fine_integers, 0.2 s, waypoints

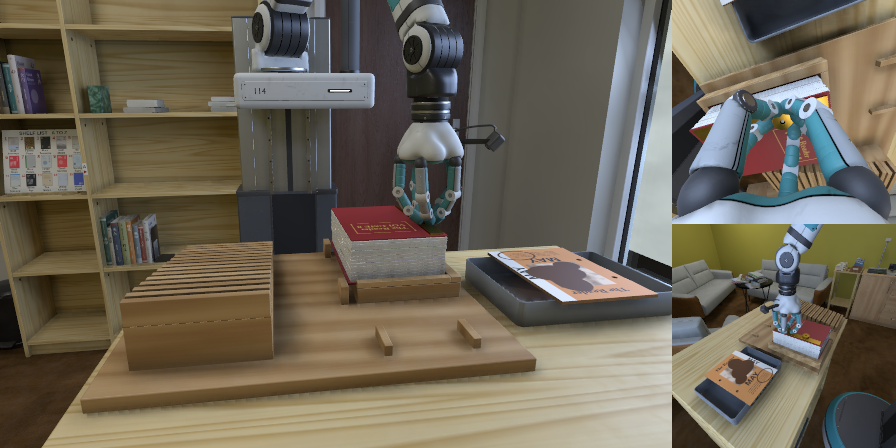R 544 236 130, 1 2 -100, 36 -93 -1, 16, tips 0 -14 142, 9 -8 146, 13 5 145, 3 19 144, -22 -3 145. Base. Camera 1215 17 303, -96 10 -26, 10 99 -1
54374,23565,13006,-30739,-5647,-184,1550,0,-1401,14164,864,-831,14626,1264,517,14504,343,1928,14353,-2151,-297,14517,0,0,0

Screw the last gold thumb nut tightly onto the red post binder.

53984,23487,12989,-30910,-4711,-74,84,0,-716,13751,-1362,757,12837,-810,-888,12896,37,-568,13205,450,-353,13067,1,6,-2
